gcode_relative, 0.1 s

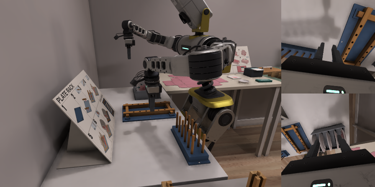R 381 -330 282, 0 0 -100, -9 -100 0, 58. L 343 161 107, 0 0 -100, -8 -100 0, 26. Base. Camera 518 854 447, -16 -92 -35, -98 19 -3

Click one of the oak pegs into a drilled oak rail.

T2 G91 G1 X2.7 Y20.2 Z9.3 A0.0 B0.0 C0.0 S22.6
